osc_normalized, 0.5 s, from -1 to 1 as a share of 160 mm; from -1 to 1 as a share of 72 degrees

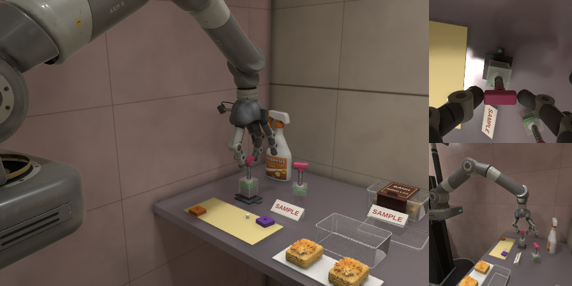R 762 -26 136, 5 -1 -100, 99 -13 5, 43, tips 0 -34 175, 30 94 176, 0 32 178, -30 94 176. Camera -133 -489 454, 81 53 -26, 54 -84 -2

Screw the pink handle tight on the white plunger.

[-0.181, 0.006, 0.417, -0.007, -0.092, -0.001, 0.06, 0.000, -0.080, 0.000, 0.000, 0.175, -0.110, 0.000, 0.078, 0.001, 0.000, 0.177, -0.108]
